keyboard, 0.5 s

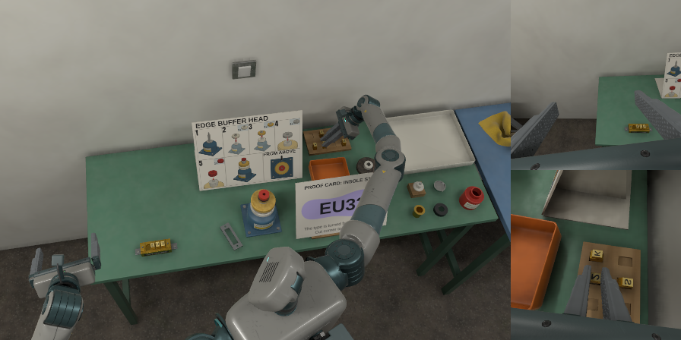R 372 1833 1198, -52 85 -10, -18 1 98, 17. L -428 1302 508, -25 58 78, 95 -1 32, 128. Base. Camera 1878, 4 87 50, 100 -4 0

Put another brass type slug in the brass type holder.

R> r50 s1 x9
